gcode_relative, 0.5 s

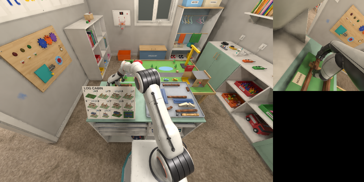R 671 380 79, 0 -1 -100, 3 100 -1, 52, tips 22 29 177, 34 102 178, 9 102 178, -14 60 80, -31 59 72. Base. Head 0 48. Camera 21 158 773, 67 0 -74, 0 -100 0

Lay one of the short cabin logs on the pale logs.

G91 G1 X0.8 Y-1.9 Z-0.1 A0.0 B0.0 C0.0 S36.6
